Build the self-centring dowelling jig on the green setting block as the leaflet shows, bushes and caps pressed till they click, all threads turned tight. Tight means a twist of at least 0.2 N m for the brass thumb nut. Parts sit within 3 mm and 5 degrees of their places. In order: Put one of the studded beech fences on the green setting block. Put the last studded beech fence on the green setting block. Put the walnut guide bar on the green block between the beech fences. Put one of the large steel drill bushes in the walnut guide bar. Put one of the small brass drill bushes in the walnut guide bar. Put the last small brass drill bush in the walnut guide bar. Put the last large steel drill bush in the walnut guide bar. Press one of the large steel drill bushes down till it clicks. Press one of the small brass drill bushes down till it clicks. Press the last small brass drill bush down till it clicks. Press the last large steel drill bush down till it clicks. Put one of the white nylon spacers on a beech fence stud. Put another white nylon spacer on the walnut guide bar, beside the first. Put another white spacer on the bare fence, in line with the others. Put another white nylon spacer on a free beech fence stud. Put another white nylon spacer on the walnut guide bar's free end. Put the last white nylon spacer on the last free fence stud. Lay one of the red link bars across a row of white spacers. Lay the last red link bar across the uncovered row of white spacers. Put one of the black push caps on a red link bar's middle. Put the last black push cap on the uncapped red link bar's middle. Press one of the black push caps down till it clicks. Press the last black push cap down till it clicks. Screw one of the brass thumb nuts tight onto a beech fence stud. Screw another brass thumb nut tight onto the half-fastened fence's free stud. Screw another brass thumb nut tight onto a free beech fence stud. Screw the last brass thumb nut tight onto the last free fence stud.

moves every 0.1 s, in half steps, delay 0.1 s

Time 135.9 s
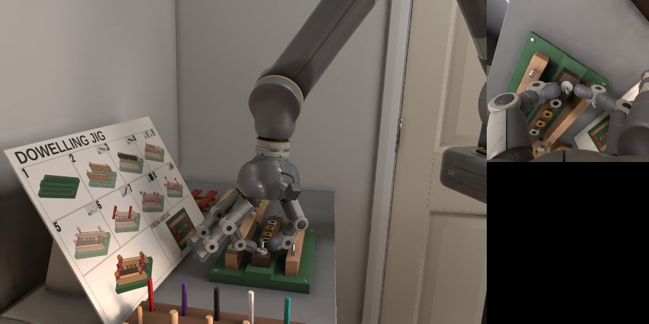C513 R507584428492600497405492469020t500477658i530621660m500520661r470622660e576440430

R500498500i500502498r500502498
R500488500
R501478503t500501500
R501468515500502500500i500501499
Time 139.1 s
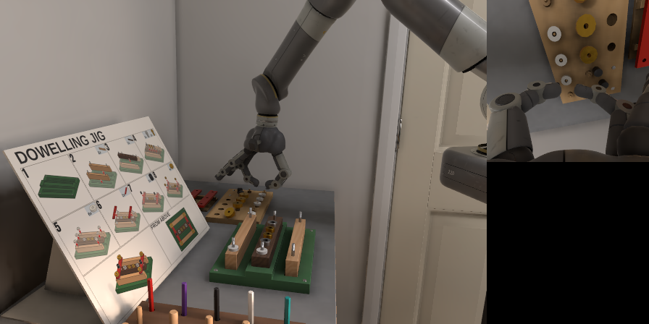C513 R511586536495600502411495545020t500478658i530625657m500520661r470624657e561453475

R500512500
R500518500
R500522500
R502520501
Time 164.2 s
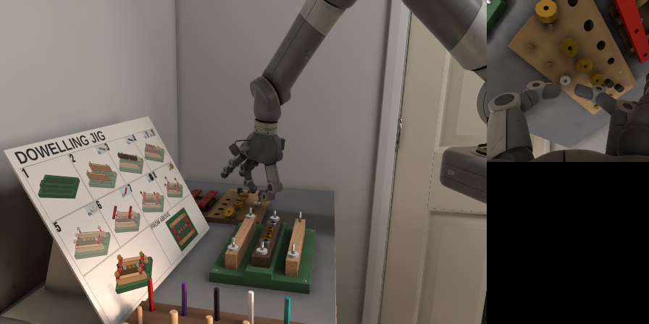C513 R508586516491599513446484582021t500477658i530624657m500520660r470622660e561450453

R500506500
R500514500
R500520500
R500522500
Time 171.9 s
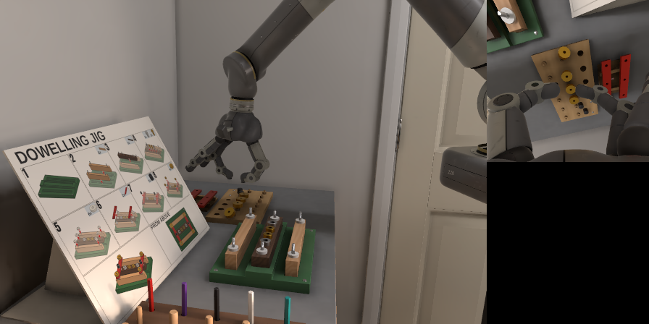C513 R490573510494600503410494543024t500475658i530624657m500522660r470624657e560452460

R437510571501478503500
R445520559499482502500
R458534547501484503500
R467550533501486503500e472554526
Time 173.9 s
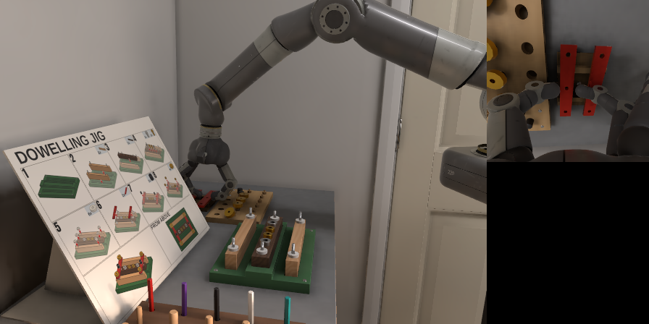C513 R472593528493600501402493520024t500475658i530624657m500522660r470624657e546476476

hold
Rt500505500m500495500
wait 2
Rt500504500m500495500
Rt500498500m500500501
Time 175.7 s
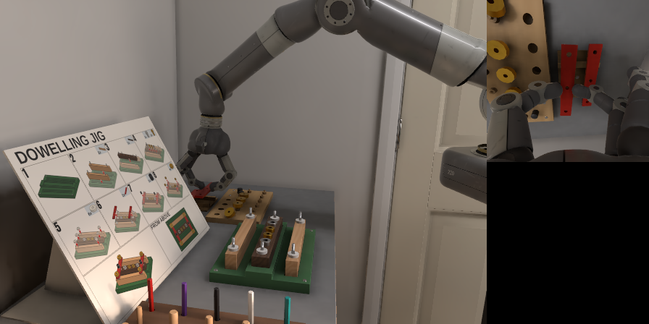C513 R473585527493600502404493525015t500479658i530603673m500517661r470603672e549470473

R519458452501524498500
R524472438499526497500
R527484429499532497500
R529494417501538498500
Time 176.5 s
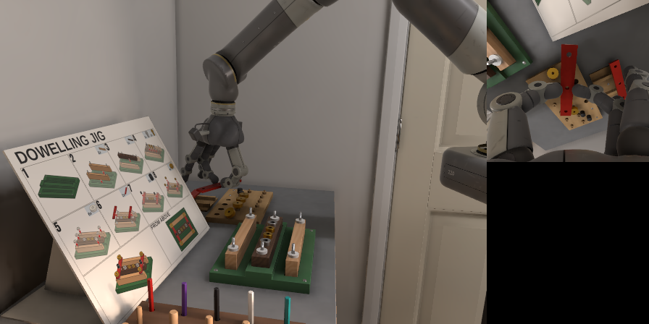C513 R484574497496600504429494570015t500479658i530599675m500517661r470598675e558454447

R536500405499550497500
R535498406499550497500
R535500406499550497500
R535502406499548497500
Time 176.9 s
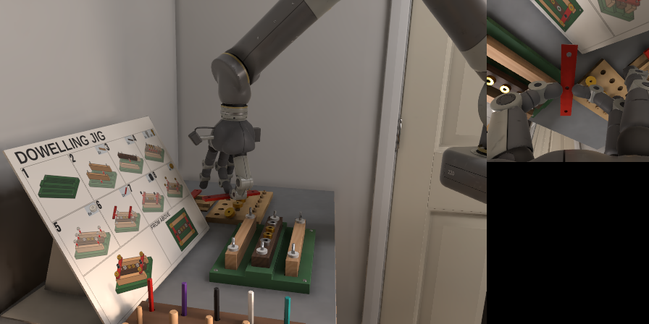C513 R492574476497600505461495592015t500479658i530599675m500517661r470598675e565450430

R536500405498546499500
R535500406498542499500
R535500406498538499500
R534500410498534499500
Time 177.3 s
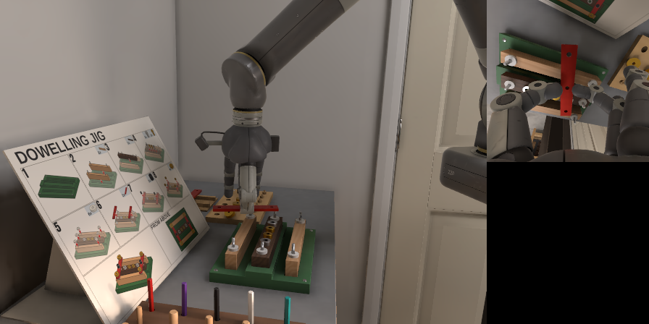C513 R500574455499600504496496600015t500479658i530599675m500517661r470598675e573449416

R531500418498528499500e540502446
R525500435501520498500e532506456
R516500455501512498500e522502474
R508500477e510500489
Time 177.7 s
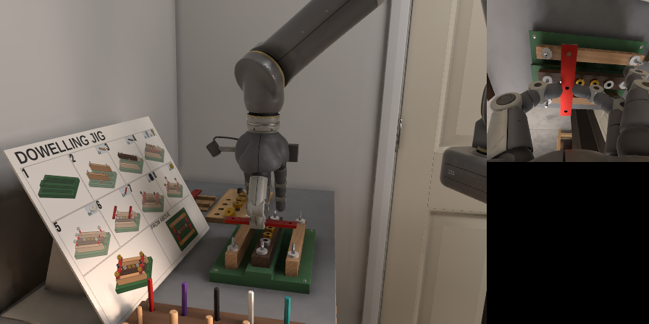C513 R507574437500600504518496598015t500479658i530599675m500517661r470598675e582449404

R503500492
R501500498498500499500
R500500500
hold
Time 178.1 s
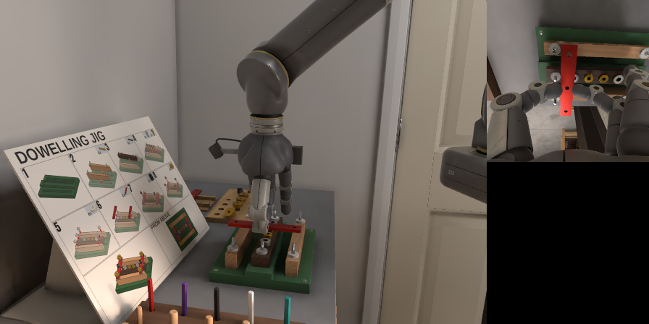C513 R508574434501600504520496598015t500479658i530599675m500517661r470598675e584449403

R499500496
R498502487501500496500
R497506480502500494500
R493510472503500492500
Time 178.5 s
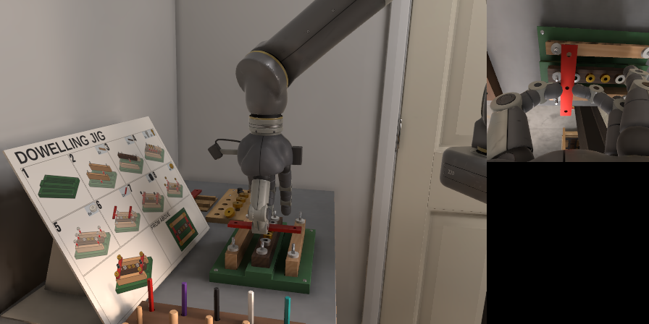C513 R508575432502600504520496598015t500479658i530599675m500517661r470598675e583450402

R493512476503502492500
R498514489
R501512498
R502508501
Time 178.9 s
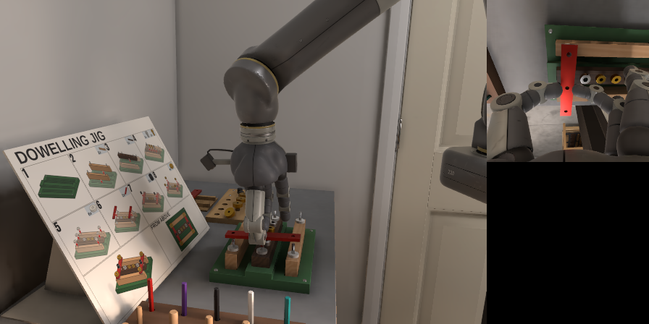C513 R507578428507600505521493598015t500479658i530599675m500517661r470598675e581454399

R500506500
R500508500
R499506502
hold
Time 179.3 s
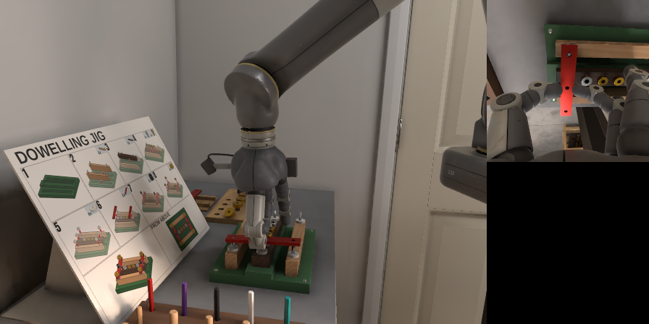C513 R507579428506600505521493598015t500479658i530599675m500517661r470598675e580455399

R500500500
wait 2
R501502498
R499506497
R499508497
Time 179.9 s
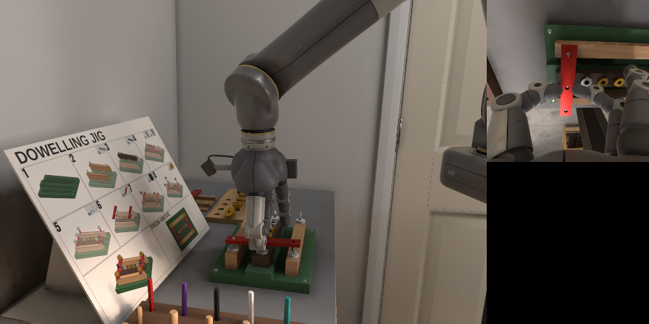C513 R507580428506600505521494598015t500479658i530599675m500517661r470598675e580455399

R500506500
hold
R499502502
R499504502
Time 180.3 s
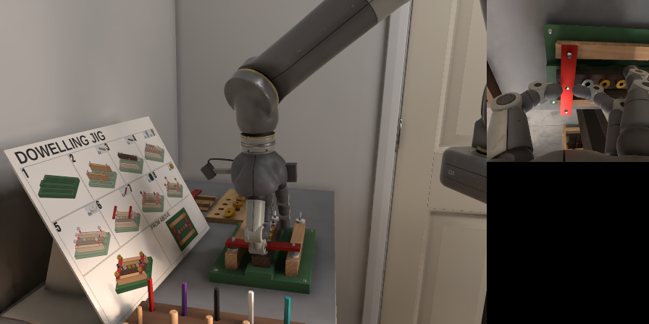C513 R507581428506600505521494598015t500479658i530599675m500517661r470598675e580456398

R500504500
hold
R503502499
R503504499500500506500
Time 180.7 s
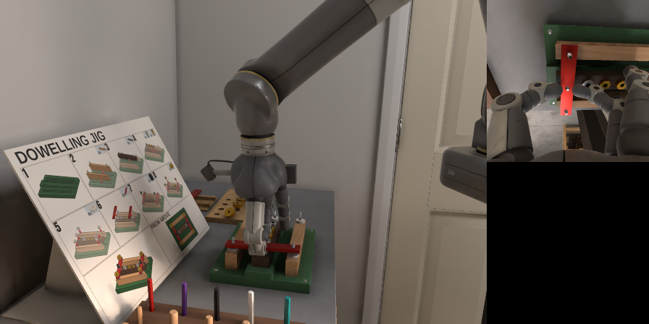C513 R507582428506600505521494598015t500479658i530599675m500517661r470598675e579456398

R503506499502500511500
hold
hold
R500504500
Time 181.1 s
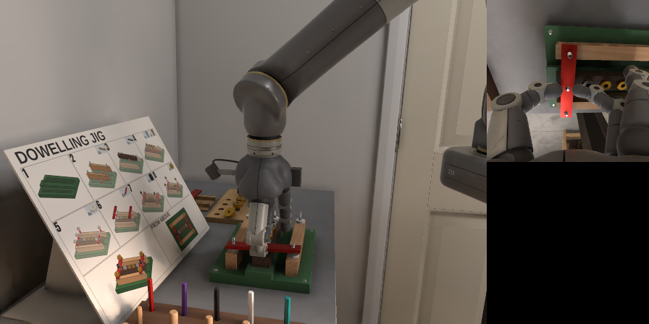C513 R507582428501600506521494598015t500479658i530599675m500517660r470598675e582455397

hold
hold
R500500500
R501496503
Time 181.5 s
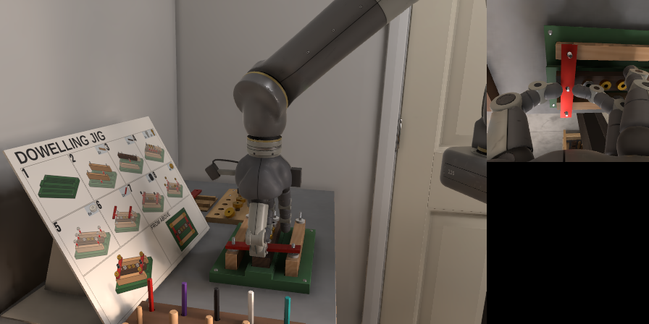C513 R507582428501600506521494598015t500479658i530599675m500517660r470598675e582455397

hold
R500496500
R501500498
R501502498
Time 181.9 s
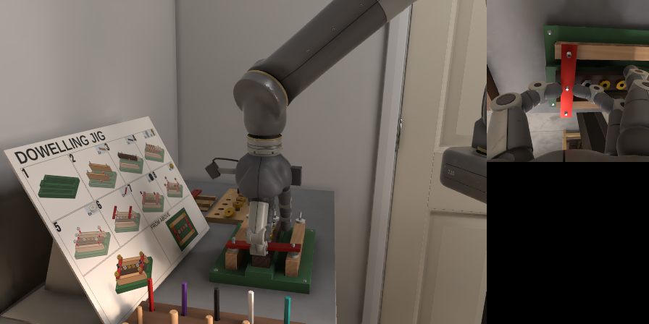C513 R507582428501600506521494598015t500479658i530599675m500517660r470598675e582455397

R500506500
R500506500
R500504500
hold
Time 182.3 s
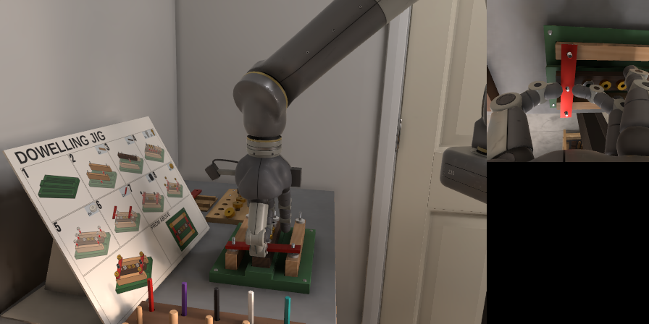C513 R507582428501600506521494598015t500479658i530599675m500517660r470598675e582455397

hold
hold
R502500501
R501496503
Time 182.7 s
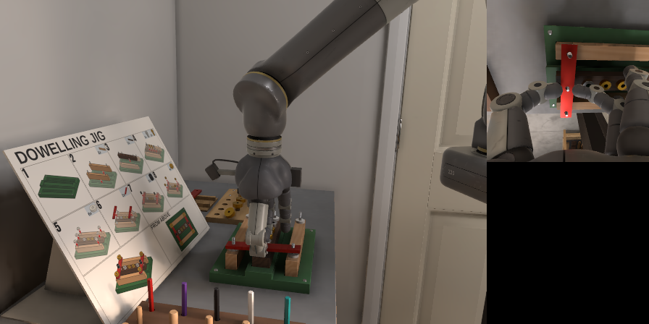C513 R507582428501600506521494598015t500479658i530599675m500517660r470598675e582455397

R499496502
R500496500
R501500498
R500502500
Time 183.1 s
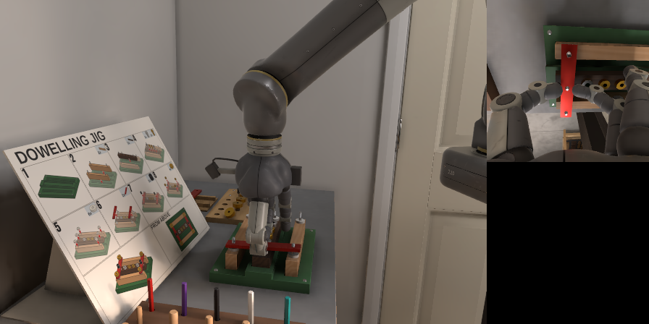C513 R507582428501600506521494598015t500479658i530599675m500517660r470598675e582455398

R500506500
R500506500
R500504500
hold
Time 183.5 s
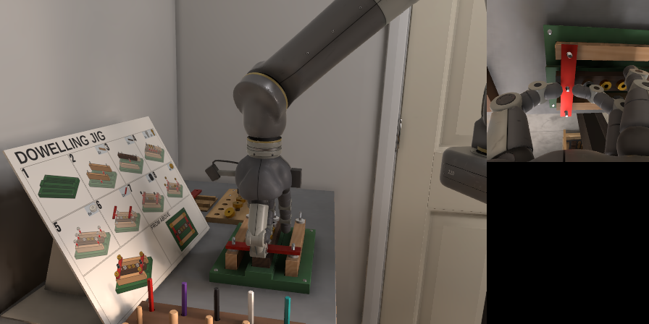C513 R507583428501600506521494598015t500479658i530599675m500517660r470598675e582455397

hold
Rt500503499m500495498
Rt500501499m500498499
Rt500499500m500501500
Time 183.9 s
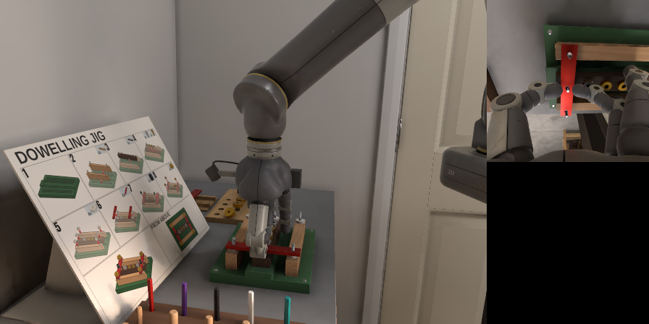C513 R507583428501600506521494598015t500479658i530599675m500517660r470598675e581455397

Rt500497500m500502500
Rt500496500m500504500
Ri500509494m500505500r500510495
Ri500515491r500518489
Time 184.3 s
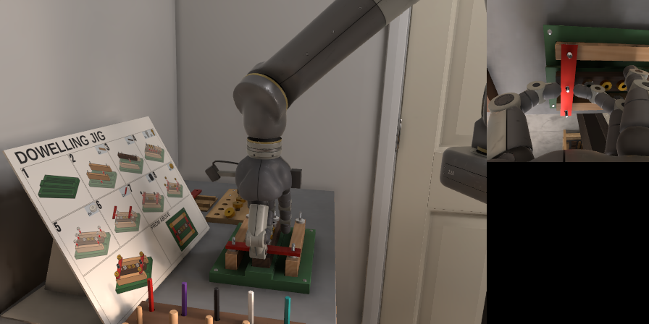C513 R507583428501600506521494598020t500477658i530600675m500520660r470598675e581455397

Ri500519487r500519488
R500498500i500515489r500515489
R500488500i500511491r500510492
R499476502r500507494
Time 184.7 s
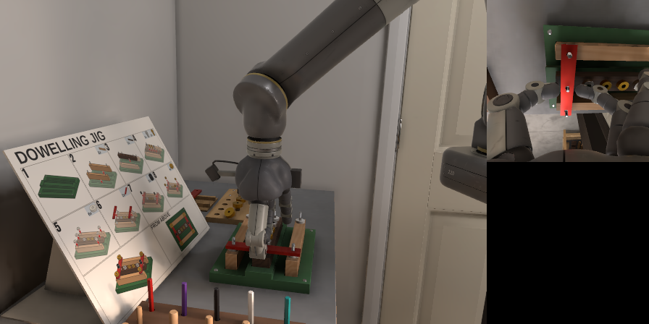C513 R507583428501600506521494598024t500475658i530619662m500522660r470618662e582455397

R497468516500508500500
R492466535500520500500i500502498r500503498
R486472565500534500500
R479482590501548498500
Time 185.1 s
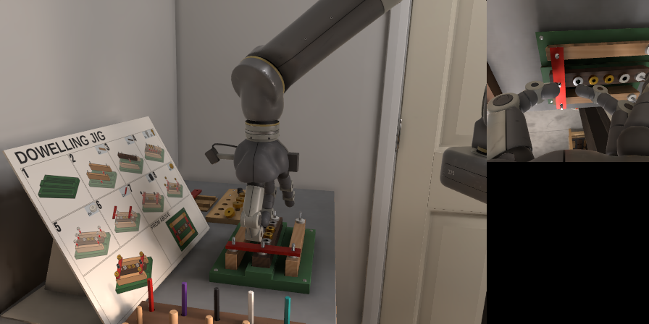C513 R506576433502600506532494595024t500475658i530624658m500522660r470625657e583453399

R476492604501560498500
R475498606503568499500
R473500605503572499500
R471500606503574499500
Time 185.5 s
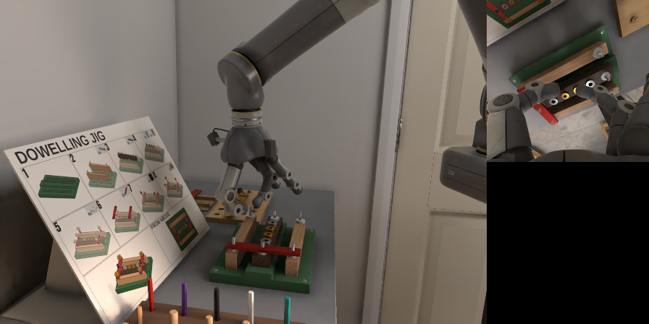C513 R501574456506600505572492569024t500475658i530624657m500522660r470625657e572458404

R466500607503576499500
R461500603500574500500
R456500599500568500500
R452500600501562498500
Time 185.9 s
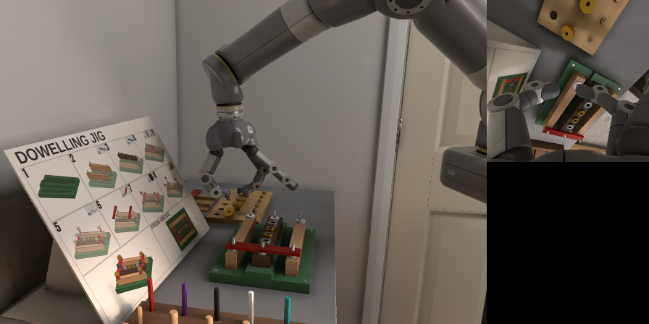C513 R493574479509600501598491518024t500475658i530625657m500522660r470625657e557469413

R449502596500554500500
R443502594500544500500
R442500592500524500500e457554593
R441500589
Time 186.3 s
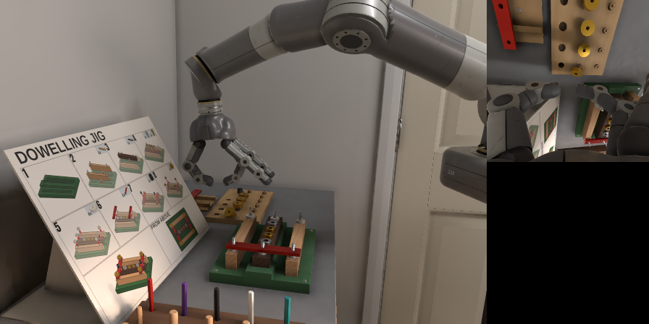C513 R481574500511599498597488480024t500475658i530625657m500522660r470625657e543482431

R444500586
R445502582501498504500
R450510576
R456518565
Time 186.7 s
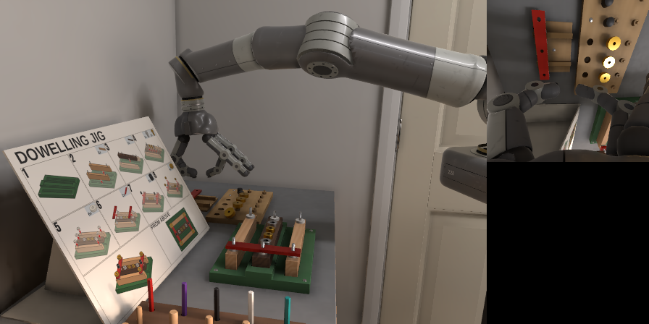C513 R469575519511599498597488479024t500475658i530625657m500522660r470625657e537493455

R465532551
R471546539
R481548523
R490538511
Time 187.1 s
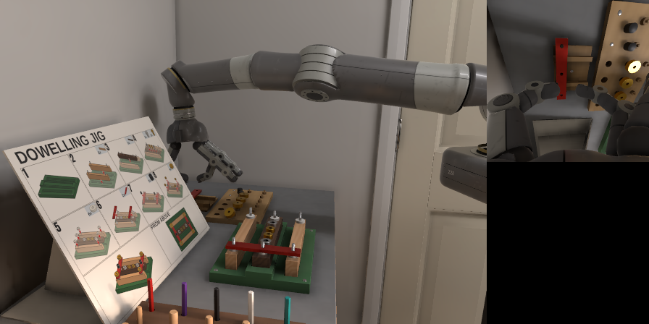C513 R463583530511599498597488479024t500475658i530625657m500522660r470625657e537506476

R493520502
R496506499
hold
hold
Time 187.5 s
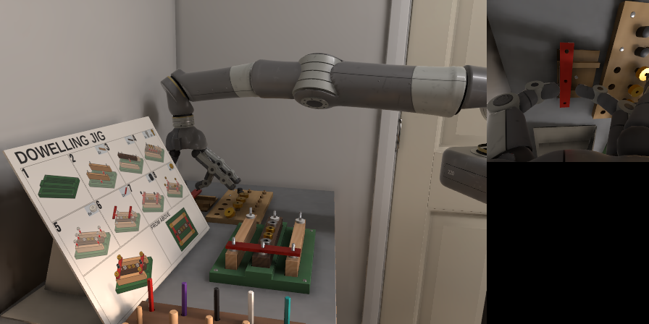C513 R462587531510599498597489479024t500475658i530625657m500522660r470625657e538511480

hold
hold
R500506500
R500514500
R500520500
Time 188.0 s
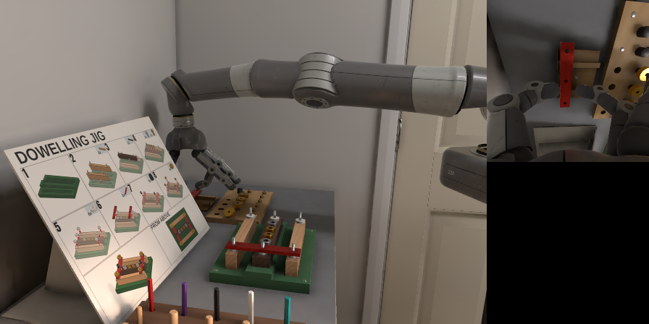C513 R462587531510599498597490480024t500475658i530625657m500522660r470625657e538510479

R500522500
R501520498
R500516500
hold
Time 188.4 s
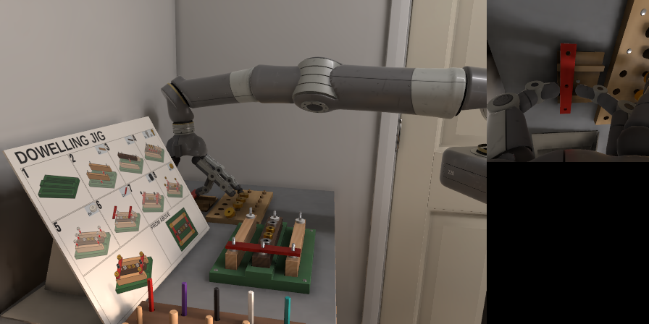C513 R462592530510599498597490480024t500475658i530625657m500522660r470625657e538513480

hold
hold
hold
Rt500504500m500495499
Rt500505500
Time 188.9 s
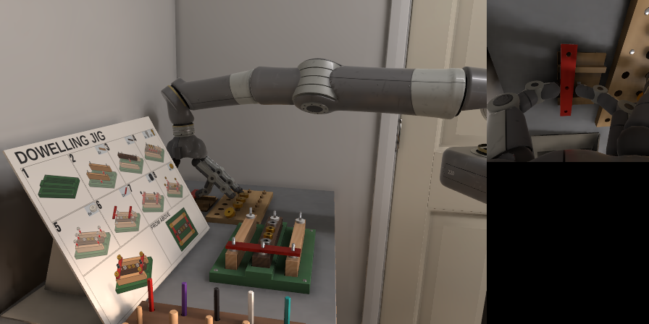C513 R462593531510599498597490480024t500475658i530625657m500522660r470625657e538513480

Rm500495500
Rt500504500m500495500
Rt500503500m500495500
Rt500499500m500499499
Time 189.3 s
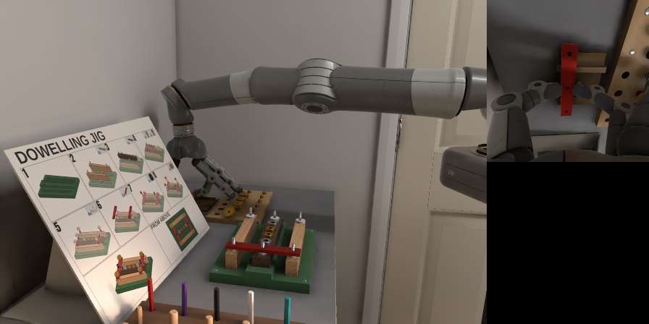C513 R462593531510599498597490480015t500479658i530625657m500518660r470625657e538513480

Rt500501498i500497503m500496497r500497503
Ri500493506m500494496r500493506
Ri500493506m500495497r500493506
R501492498t500503499i500492506m500494498r500492506
